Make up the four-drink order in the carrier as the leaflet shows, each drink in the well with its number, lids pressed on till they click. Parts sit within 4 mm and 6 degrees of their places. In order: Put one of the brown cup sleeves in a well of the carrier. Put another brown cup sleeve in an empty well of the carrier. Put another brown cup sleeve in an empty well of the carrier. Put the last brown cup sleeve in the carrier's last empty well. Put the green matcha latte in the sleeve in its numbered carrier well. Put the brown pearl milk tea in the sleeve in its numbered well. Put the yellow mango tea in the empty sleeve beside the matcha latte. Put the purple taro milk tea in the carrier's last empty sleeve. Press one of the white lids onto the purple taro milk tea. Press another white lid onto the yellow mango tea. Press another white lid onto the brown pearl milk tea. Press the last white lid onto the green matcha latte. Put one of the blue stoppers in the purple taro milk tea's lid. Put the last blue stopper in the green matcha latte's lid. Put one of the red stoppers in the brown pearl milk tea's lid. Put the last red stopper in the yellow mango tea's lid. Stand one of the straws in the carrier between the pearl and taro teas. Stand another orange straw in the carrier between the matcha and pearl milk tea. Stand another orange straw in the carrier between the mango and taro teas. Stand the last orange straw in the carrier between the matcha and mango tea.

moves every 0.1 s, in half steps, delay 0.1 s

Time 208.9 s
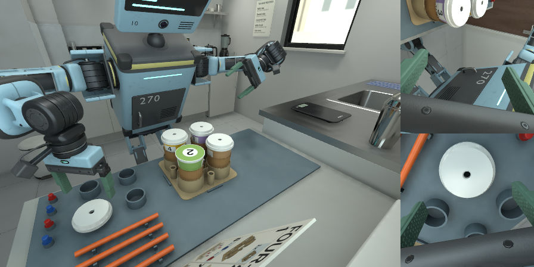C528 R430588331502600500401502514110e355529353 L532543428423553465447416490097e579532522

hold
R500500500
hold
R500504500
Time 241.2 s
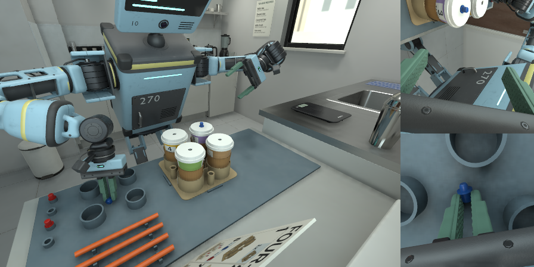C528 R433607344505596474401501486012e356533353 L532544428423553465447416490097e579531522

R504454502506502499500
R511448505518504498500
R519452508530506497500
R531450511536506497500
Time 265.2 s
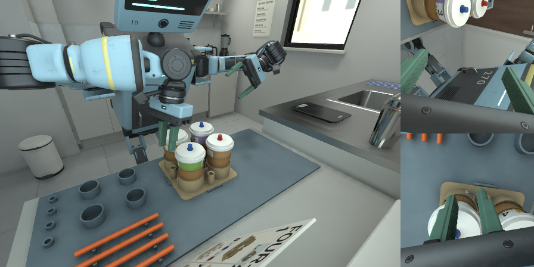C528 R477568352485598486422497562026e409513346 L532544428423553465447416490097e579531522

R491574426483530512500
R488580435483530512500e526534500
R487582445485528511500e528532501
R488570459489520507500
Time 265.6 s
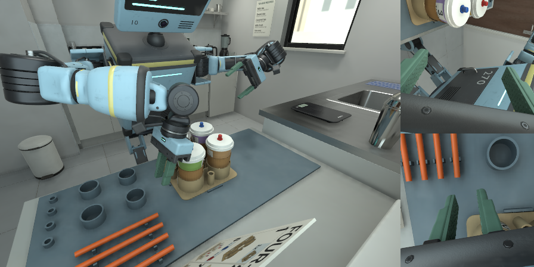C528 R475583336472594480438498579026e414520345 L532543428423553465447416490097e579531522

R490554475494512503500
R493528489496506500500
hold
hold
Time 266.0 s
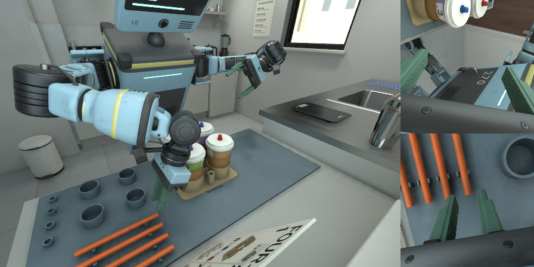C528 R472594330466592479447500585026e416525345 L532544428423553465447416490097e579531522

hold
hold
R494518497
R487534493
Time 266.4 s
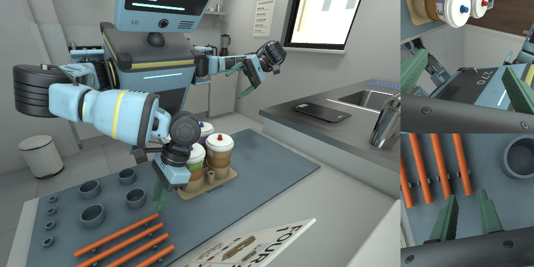C528 R472595330466592478447501585026e416525345 L532544428423553465447416490097e579531522

R485540491
R489532491
R489530493
R491526495
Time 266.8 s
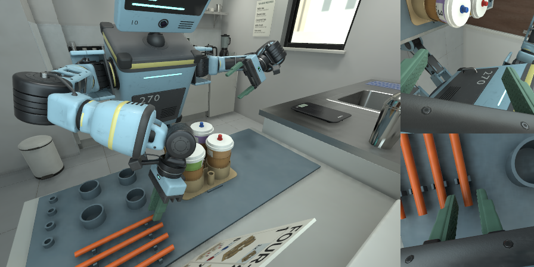C528 R469603328466591478447501585026e415529345 L532544428423553465447416490097e579531522

R494514497
R498504498
R500500500
R500500500500500500474
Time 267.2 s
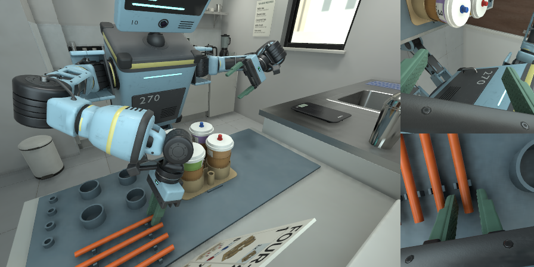C528 R468605327466591478447501585026e414531344 L532544428423553465447416490097e579531522

hold
R500500500
hold
hold
hold
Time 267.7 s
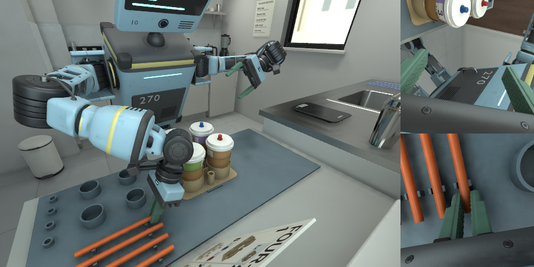C528 R468605327466591478447501585011e414531344 L532544428423553465447416490097e579531522

R502476504
R505450508502500498500
R514428523509500487500
R524422538516500474500
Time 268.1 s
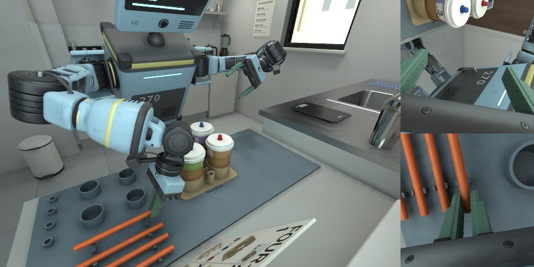C528 R469598328468592479447501585011e413528344 L532544428423553465447416490097e579531522

R532414547519500470500
R535410551521500468500
R535408555521500468500e468468499
R535410555521500468500e470468503
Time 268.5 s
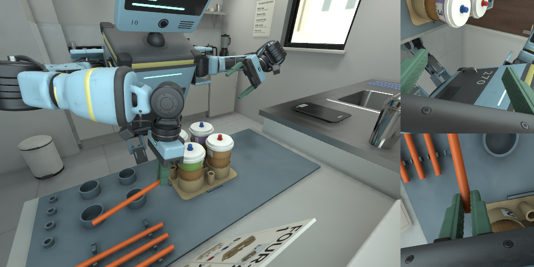C528 R476580339490599492447501585011e406522344 L532544428423553465447416490097e579531522

R535408555521500468500
R535410555521500468500
R537410557521500468500
R538410559521500468500
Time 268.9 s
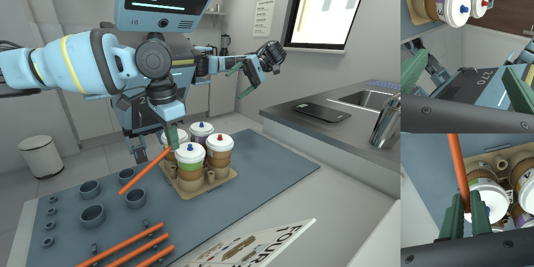C528 R484560351514599507447501585011e400516344 L532544428423553465447416490097e579531522

R538410561521500468500
R538412561521500468500
R540416563521500468500e496490502
R542420566521498468500e504486504
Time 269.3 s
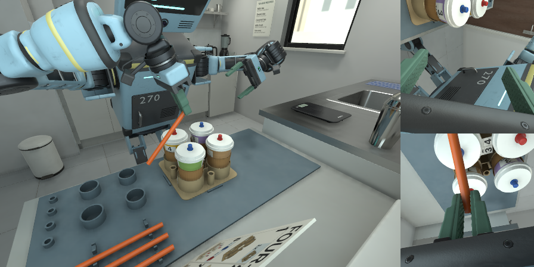C528 R492541364536591522447501585011e398514345 L532544428423553465447416490097e579531522

R549424572519498468500
R553434573519500466500
R561454575521500466500
R569472574521500466500
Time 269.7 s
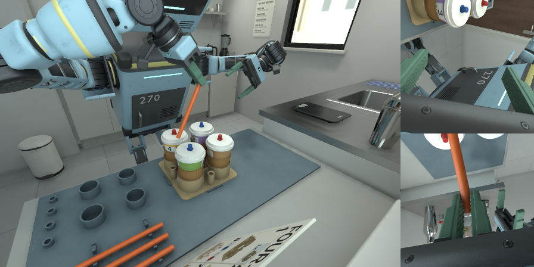C528 R502526380556575534447501585011e400512345 L532544428423553465447416490097e579531522

R572492566521500468500
R567510554521500468500
R552542539521500468500e513558493
R535570527517500470500
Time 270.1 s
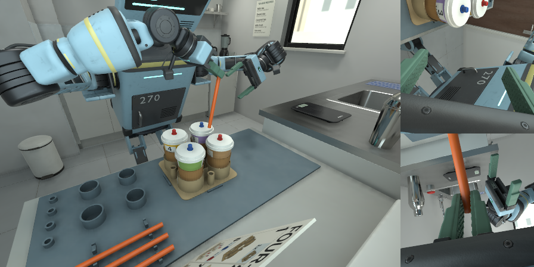C528 R517525393572554544447501585011e408518345 L532544428423553465447416490097e579531522

R513588511512500479500
R496594500507500489500
R485580493
R483558491
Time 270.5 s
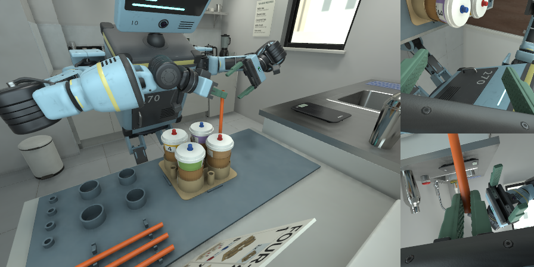C528 R519543395578541548447501585011e405534343 L532544427423553465447416490097e579531522

R489528493500500500500
R496510496
R500502500
hold
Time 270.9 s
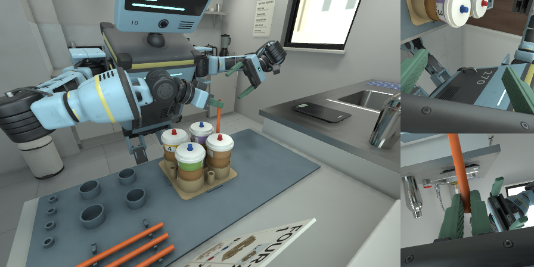C528 R517548394578540548447501585011e402539343 L532543428423553465447416490097e579531522

hold
R500508502
R500516502500500502500
R500522502
R500526502
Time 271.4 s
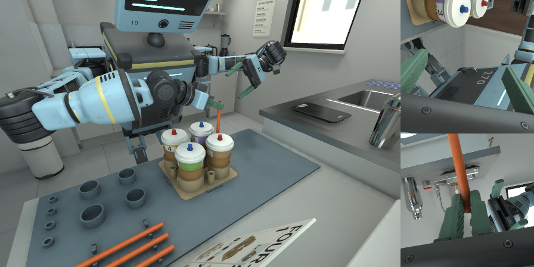C528 R517550394578541548447501585011e402539343 L532544428423553465447416490097e579531522

R500534502
R500540500
R500538498
R500534500
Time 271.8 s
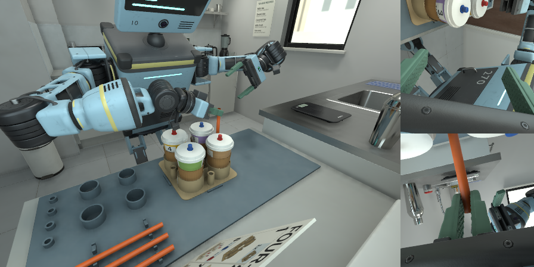C528 R517557394577541548447500585011e402543343 L532544428423553465447416490097e579531522

R500526500e498510502
R500520500e496504500
Re498502500
R500504500
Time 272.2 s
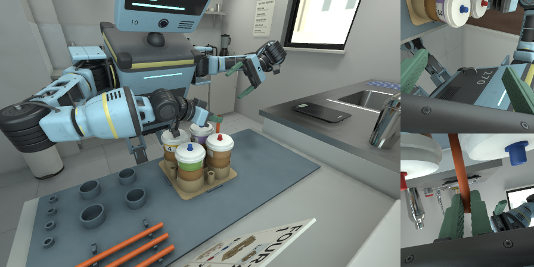C528 R518563394578541548447501585011e402546344 L532543428423553465447416490097e579531522

hold
hold
R500502500500500500515
hold
hold
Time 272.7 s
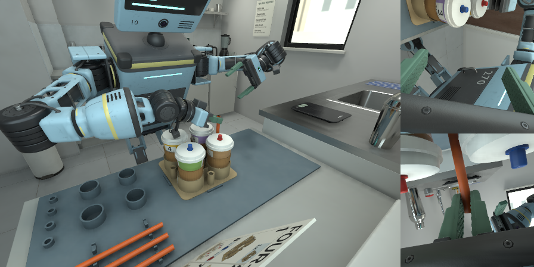C528 R517563394578541548447500585016e401546344 L532544428423553465447416490097e579531522

hold
hold
hold
R500500500
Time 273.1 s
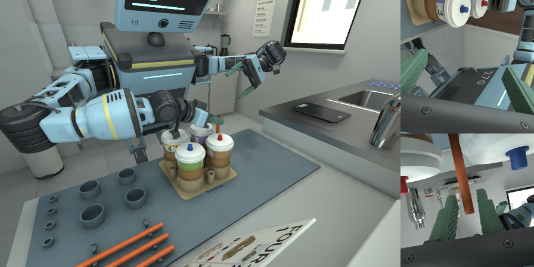C528 R518563394578541548447501585026e401546344 L532544428423553465447416490097e579531522

R491492495
R477476486
R468468477497500506500
R467472473491500515500
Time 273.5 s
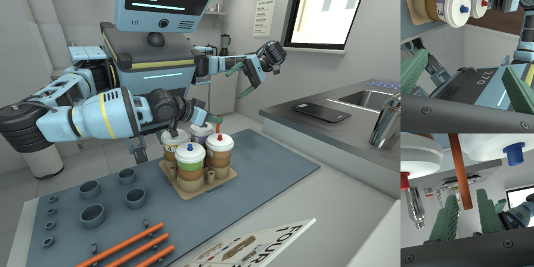C528 R516562393578541548447500585026e399545343 L532544428423553465447416490097e579531522

R469482469486500523500
R471488465482498528500
R470494453481500532500
R469496443481500532500e502448500
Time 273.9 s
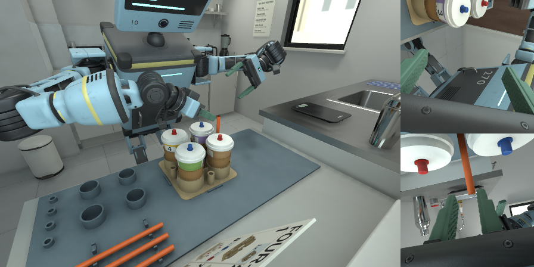C528 R508557386570556544447500585026e396536343 L532544428423553465447416490097e579531522

R468500433479500532500e504450502
R465506423479500532500
R464512417479500534500
R466520413481500534500
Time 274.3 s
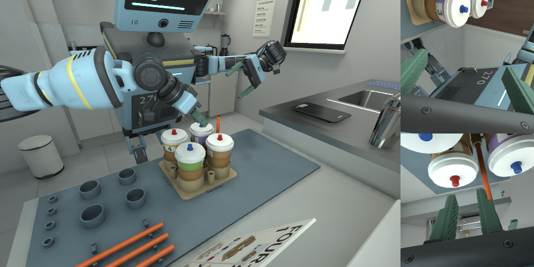C528 R501556372555577534447500585026e396527343 L532543428423553465447416490097e579531522

R468524415479500532500
R470530418479500532500
R471536422479500532500
R473542428479500532500
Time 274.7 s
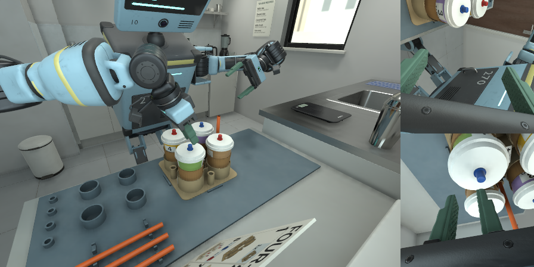C528 R495561356537590523447500585026e399522343 L532544428423553465447416490097e579531522

R474546434479500532500e532482503
R474548440479500532500e537484505
R475548444479500532500e537494505
R475550450479500532500e539502506
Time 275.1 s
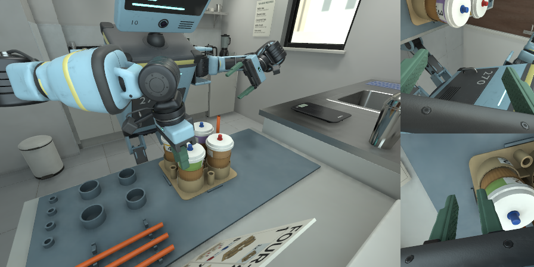C528 R488571339511599507447500585026e405520344 L532544428423553465447416490097e579531522

R474552456479500532500e541506504
R474552460479500532500
R475552464479500532500
R477548466479498532500
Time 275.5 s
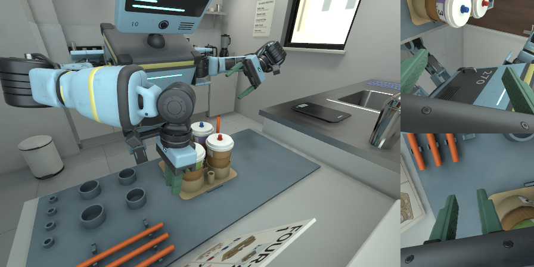C528 R482582330487599493447499585026e414521345 L532544428423553465447416490097e579532521

R475552472482500528500
R480546480486500519500
R485532487491500511500
R493516495
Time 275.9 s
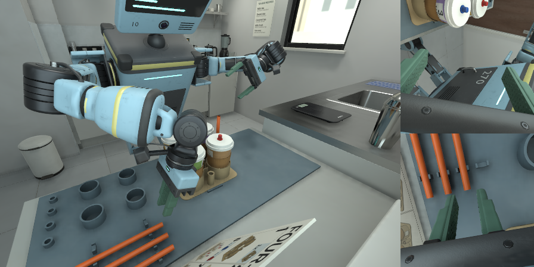C528 R478593323468593480447500585026e421525347 L532544427423553465447416490097e579532521

hold
hold
hold
R494516497
R489534493
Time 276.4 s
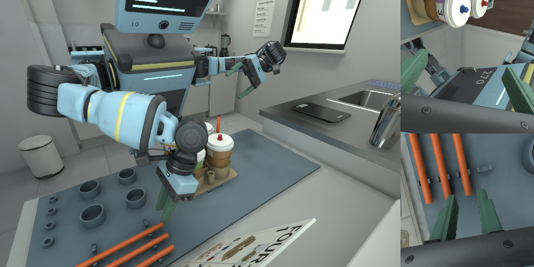C528 R477595323466592479447500585026e421526347 L532544428423553465447416490097e579532521

R487540491
R487534491
R489528493
R489526495
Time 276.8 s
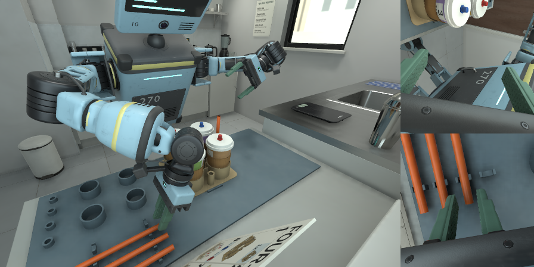C528 R474602321466592479447500585026e420529346 L532544427423553465447416490097e579532521

R494516497
hold
hold
R500500500498500500475
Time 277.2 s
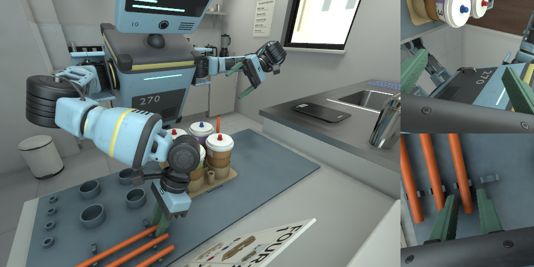C528 R473605320466592479447500585026e419531346 L532544428423553465447416490097e579532521

hold
hold
hold
hold
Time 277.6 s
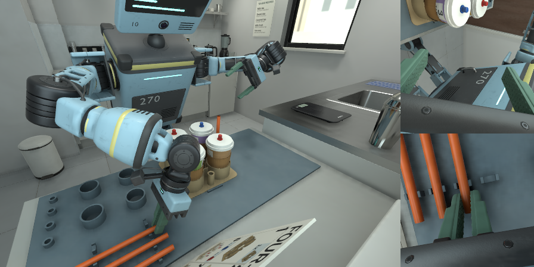C528 R473605320466591478447501585011e419531346 L532544428423553465447416490097e579532521

hold
R502474502502500500500
R506450503504500496500
R519434506509500485500
R527434512516500474500
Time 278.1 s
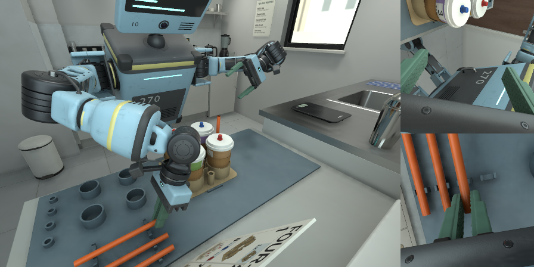C528 R474599321469593480447501585011e418529345 L532544428423553465447416490097e579532521

R534432515519500468500
R536434517521500468500
R538436519521500468500
R540438520519500468500
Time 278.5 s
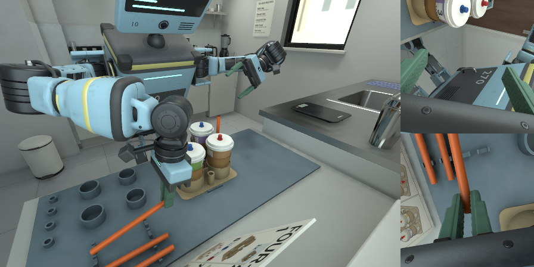C528 R481584324491599493447501585011e412524344 L532544428423553465447416490097e579532521

R540442520519500468500
R538444521521498468500
R538446521521500468500e486496497
R538448523521500468500e486494497
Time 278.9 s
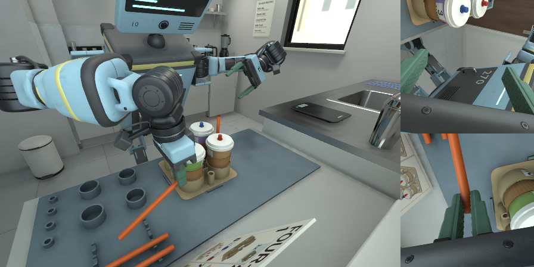C528 R490571329515599508447501585011e408523344 L532544428423553465447416490097e579532521

R541450526519500468500e488502499
R541452526519500468500
R539454529521500468500
R539458529521500468500
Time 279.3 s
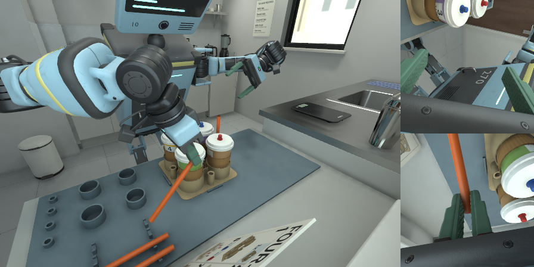C528 R498560334537590522447501585011e405523344 L532543428423553465447416490097e579532521

R539458531521500468500
R539460533521500468500
R535460535519500468500
R534462539519500468500
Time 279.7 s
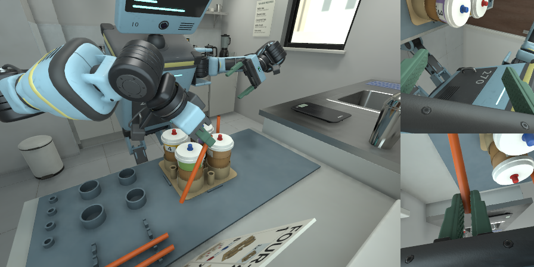C528 R507551341557575535447501585011e403527343 L532544428423553465447416490097e579532521

R530464545521500466500
R527470552521498466500
R512482563519498468500
R496496571518500472500
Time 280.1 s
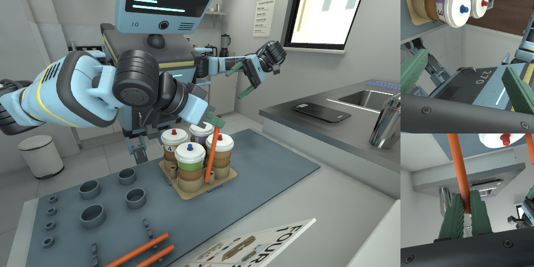C528 R513544351572553545447501585011e400534342 L532544428423553465447416490097e579532521

R487516557514500481500e458536502
R485528535507500489500
R491522517
hold
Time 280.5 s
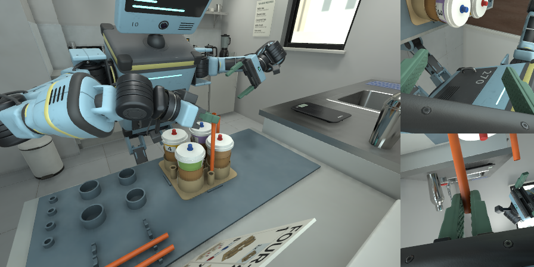C528 R510548362578540548447501585011e392541343 L532543428423553465447416490097e579532521

hold
R500508502502498500500
R500514502504500500500
R500518502
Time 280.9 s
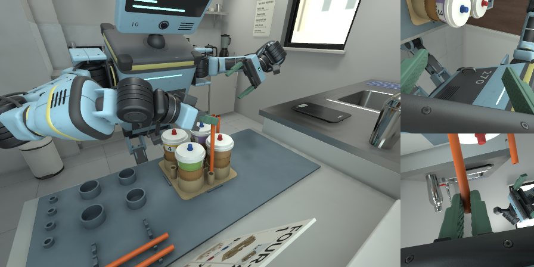C528 R510549362578540549447501585011e392542343 L532544428423553465447416490097e579532521

R500516500
R500516500
R500516500
hold
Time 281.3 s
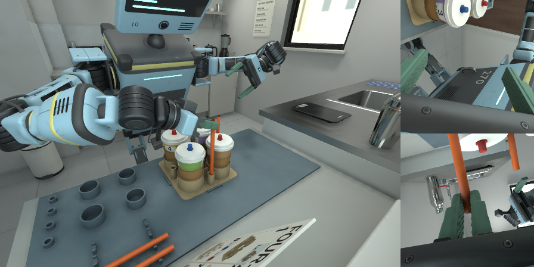C528 R510553362578539549447500585011e392545343 L532544428423553465447416490097e579532521

R500504500
hold
hold
R500516500
R500534500
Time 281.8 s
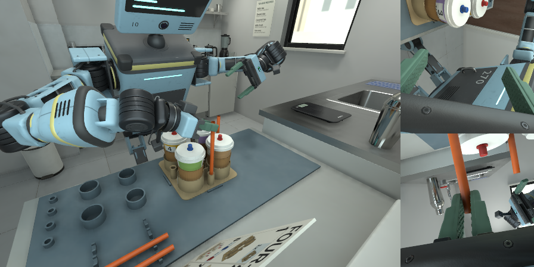C528 R510554362578539549447500585011e391545343 L532544428423553465447416490097e579532521

R500538500
R500532500500500498500
R500524500
R500520500
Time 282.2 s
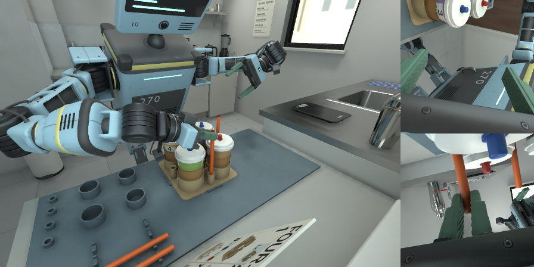C528 R510562362578539549447500585011e391549344 L532544428423553465447416490097e579532521

hold
R500504502
hold
hold
